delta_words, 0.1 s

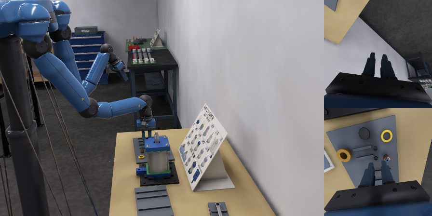R -107 770 1713, 0 100 -1, -99 0 -12, 21. L -250 514 2105, 37 86 35, -67 -1 74, 19. Base. Camera 843, -1 32 95, 100 3 0

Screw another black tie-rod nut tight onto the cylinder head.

R right 3 down 2 away 7 tipaway 1 ccw 1 L left 2 up 3 away 9 ccw 1 B500500500
